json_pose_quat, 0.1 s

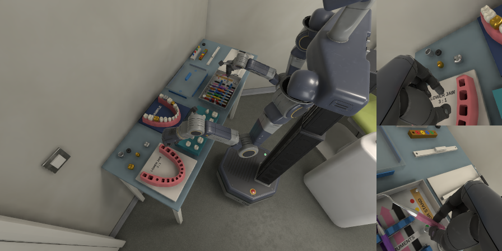R 423 -226 97, 3 0 -100, 51 -86 2, 0, tips 15 36 124, 16 56 125, 7 44 64, -10 42 58, -22 41 52. L 475 416 174, 0 0 -100, -97 -26 0, 8, tips 15 -31 124, 15 -63 125, 6 -44 75, -10 -40 66, -21 -39 60. Base. Camera 201 781 1025, 25 -48 -84, -89 -46 0
{"right": {"position": [0.423, -0.226, 0.097], "rotation": [0.005, 0.965, 0.264, 0.013], "gripper": 0.000, "thumb": [0.015, 0.036, 0.124], "index": [0.016, 0.056, 0.125], "middle": [0.007, 0.044, 0.064], "ring": [-0.010, 0.042, 0.058], "little": [-0.022, 0.041, 0.052]}, "left": {"position": [0.475, 0.416, 0.174], "rotation": [0.000, 0.793, -0.609, -0.001], "gripper": 0.008, "thumb": [0.015, -0.031, 0.124], "index": [0.015, -0.063, 0.125], "middle": [0.006, -0.044, 0.075], "ring": [-0.010, -0.040, 0.066], "little": [-0.021, -0.039, 0.060]}, "base": [0.000, 0.000, 0.000]}

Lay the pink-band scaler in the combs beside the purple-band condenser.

{"right": {"position": [0.421, -0.208, 0.089], "rotation": [0.003, 0.994, 0.109, 0.013], "thumb": [0.017, 0.042, 0.123], "index": [0.017, 0.050, 0.123], "middle": [0.007, 0.045, 0.064], "ring": [-0.011, 0.043, 0.058], "little": [-0.021, 0.041, 0.053]}, "left": {"position": [0.475, 0.415, 0.174], "thumb": [0.015, -0.030, 0.125], "index": [0.015, -0.064, 0.126]}}
